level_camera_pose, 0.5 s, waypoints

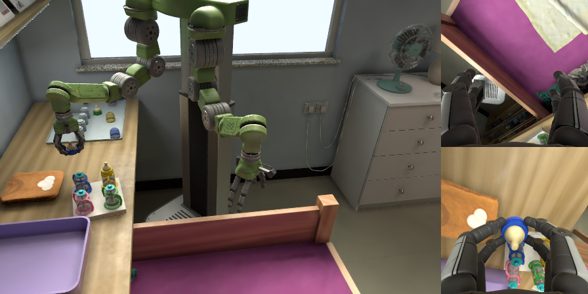R -593 826 1239, -1 100 0, 89 0 46, 30, tips 19 -22 146, 18 24 146, -18 23 146, -18 -24 146. L 113 783 928, 0 100 0, -58 0 -81, 126, tips 18 74 147, 18 -74 147, -18 -74 147, -18 74 147. Base. Camera 977, 2 54 84, 100 -3 0
R352706560499600500589500546030t500500500i500500500m500500500r500500500 L528696482500600500442500419126t500500500i500500500m500500500r500500500 B500500500

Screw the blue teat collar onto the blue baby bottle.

R365704537500600500564500576015t500510496i500484495m500486495r500516495
